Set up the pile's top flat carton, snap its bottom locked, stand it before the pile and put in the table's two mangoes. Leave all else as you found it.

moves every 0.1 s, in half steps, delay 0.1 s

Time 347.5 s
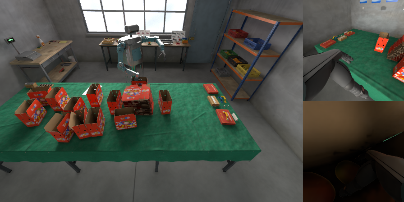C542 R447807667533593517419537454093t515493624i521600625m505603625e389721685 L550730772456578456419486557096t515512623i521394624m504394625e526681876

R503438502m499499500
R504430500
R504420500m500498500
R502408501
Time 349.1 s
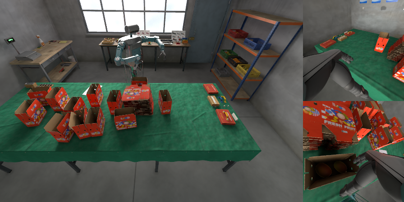C542 R454741678529593523429537440092t515493624i521600625m504600625e388695668 L550730772456578456419486557096t515512623i521394624m504394625e526681876

R543494567500462500500e555472495
R541494566502462501500e558472498
R541494566503464499500e560470502
R541494566501464498500e561474505
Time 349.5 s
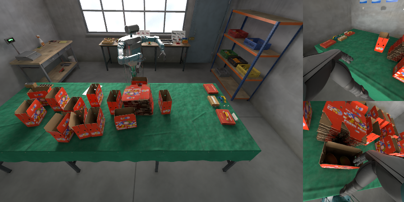C542 R463740692521593530448536423092t515493624i521600625m504600625e400689667 L550730772456578456419486557096t515512623i521394624m504394625e526681876

R529496544500476500500
R512498519500490500500
hold
hold
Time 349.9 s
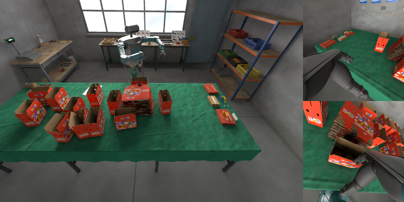C542 R468739700517593532460536416092t515493624i521600626m504600625e409686668 L550730773456578456419486557096t515512623i521394624m504394625e526681876

hold
hold
hold
hold
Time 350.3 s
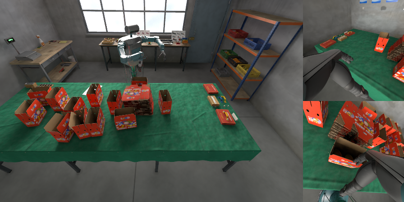C542 R468739700517593533460537416092t515493624i521600626m504600625e409686668 L550730773456578456419486557096t515512623i521394624m504394625e526681876

hold
hold
hold
hold
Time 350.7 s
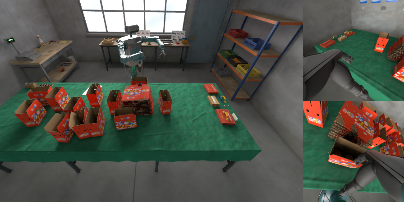C542 R467739700517593533460537416092t515493624i521600626m504600625e409686668 L550730773456578456419486557096t515512623i521394624m504394625e526681876

hold
hold
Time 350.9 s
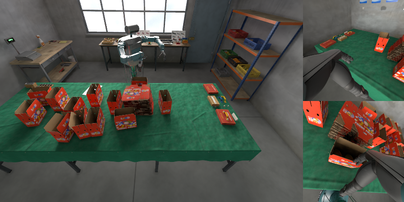C542 R467739700517593533460537416092t515493624i521600626m504600625e409686668 L550730773456578456419486557096t515512623i521394624m504394625e526681876

hold
hold
hold
hold
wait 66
done
